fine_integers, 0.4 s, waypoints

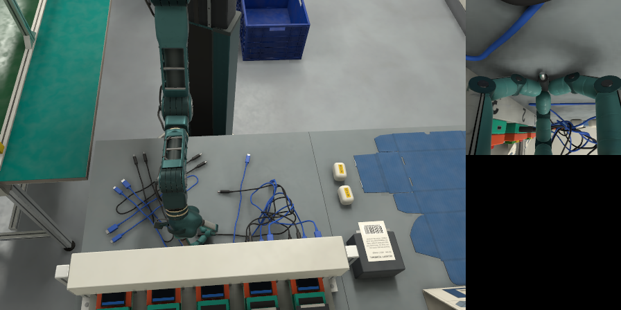R 491 266 6, -15 51 -85, -95 15 26, 7, tips 0 -12 137, 14 8 136, -6 4 136. Base. Camera 838 427 1086, -50 -15 -85, -35 94 4
49095,26572,579,-17684,22196,7527,672,0,-1200,13662,1373,793,13646,-618,357,13578,0,0,0

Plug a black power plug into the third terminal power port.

48661,26352,1988,-17684,22145,7546,0,0,-500,13163,423,243,12996,-4,-1,13161,-2,1,1
